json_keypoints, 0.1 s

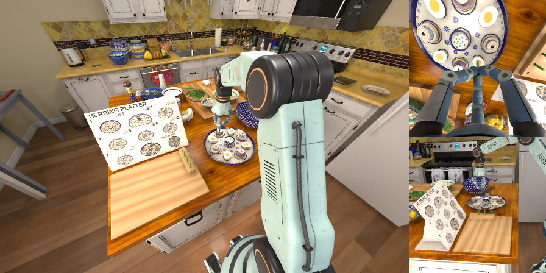R 500 -158 157, -1 0 -100, 28 96 0, 2, tips 0 -8 146, 8 5 147, -9 5 146. Base. Camera 45 172 616, 64 -33 -70, -47 -89 0
{"arm": {"points": [500.8, -158.8, 277.3, 497.1, -169.0, 157.3, 503.3, -147.6, 157.3], "thumb": [0.0, -8.0, 146.4], "index": [8.4, 4.6, 146.6], "middle": [-8.7, 4.9, 146.2]}, "base": [0.0, 0.0, 0.000]}

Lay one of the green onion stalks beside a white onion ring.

{"arm": {"points": [494.3, -207.1, 270.6, 490.8, -217.0, 150.7, 496.4, -197.8, 150.6], "thumb": [0.0, -0.6, 142.5], "index": [-1.1, -1.1, 141.2], "middle": [0.2, -0.3, 141.1]}, "base": [-0.1, 0.1, 0.000]}
